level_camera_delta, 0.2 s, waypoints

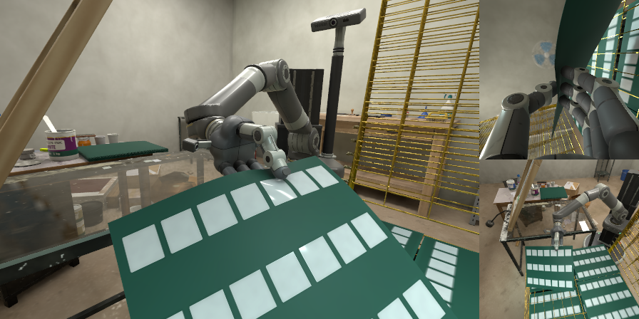R 60 114 363, 52 22 -83, -11 98 19, 0, tips 0 -11 174, 30 11 179, 0 12 177, -30 11 179. Camera 1041, 0 24 97, 100 -2 0

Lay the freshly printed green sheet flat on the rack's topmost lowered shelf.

R498580506503488503500t500504498i500500500m500492497r500500500
